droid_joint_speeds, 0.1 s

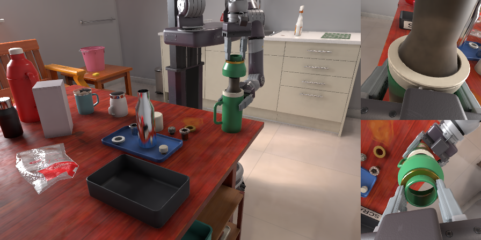R joints 17 16 16 121 0 27 -163, 358 -283 1054, 0 0 -100, 56 83 0, 51. L joints -43 84 27 54 -49 -67 12, 360 -299 862, 3 -98 -22, -100 -3 0, 87. Torso joints 815. Base. Camera 894 -1173 1252, -62 66 -41, 74 67 -3

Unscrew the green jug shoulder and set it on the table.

[0.15, -0.02, -0.11, -0.09, 0.02, 0.29, 0.58, 0.57, 0.00, 0.00, 0.00, 0.00, 0.00, 0.00, 0.00, 0.22, 0.000, 0.000, 0.000, 0.00]
